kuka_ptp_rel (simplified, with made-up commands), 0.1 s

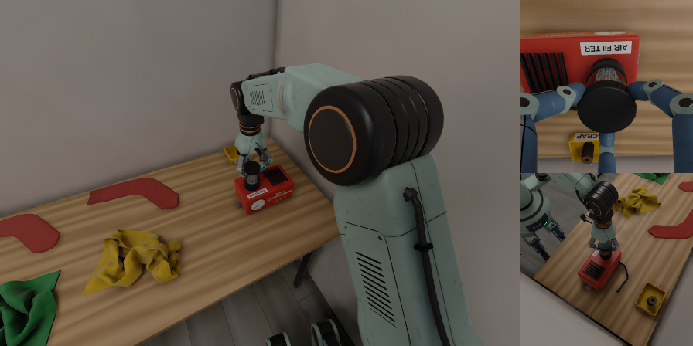R joints -11 26 77 -2 67 -59, 537 107 181, 0 0 -100, 31 95 0, 50, tips 0 -32 146, 28 16 146, -30 18 146. Torso joints 208. Camera 55 192 657, 68 -16 -72, -23 -97 0

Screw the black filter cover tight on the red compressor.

PTP_REL {A1 -0.01, A2 0.02, A3 -0.02, A4 0.02, A5 0.05, A6 12.71}
GRIP(35.0)
